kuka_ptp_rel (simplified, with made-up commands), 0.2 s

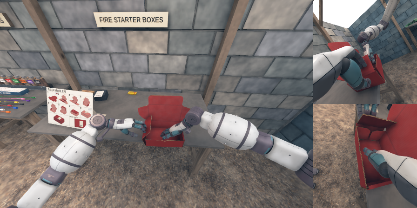R joints 78 44 -74 105 71 -69 0, 605 -99 812, -25 -20 -95, 47 83 -30, 35, tips 73 128 92, 37 177 120, 6 190 126. L joints 32 37 -11 105 104 -66 -65, 607 160 885, 13 -58 -80, -18 78 -59, 49, tips 22 -25 153, 29 -93 154, 6 -96 154. Torso joints 481. Base. Camera 199 9 1457, 78 7 -62, 10 -100 0

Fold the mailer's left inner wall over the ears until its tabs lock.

R: GRIP(19.6)
L: PTP_REL {A1 1.42, A2 -1.71, A3 -1.77, A4 -1.21, A5 -0.29, A6 -0.68, A7 -0.85}
L: GRIP(15.2)
L: SET_thumb({thumb_x 0.5, thumb_y -10.2, thumb_z -1.8})
L: SET_index({index_x 0.0, index_y 7.4, index_z -1.7})
L: SET_middle({middle_x 0.0, middle_y 5.1, middle_z -0.9})
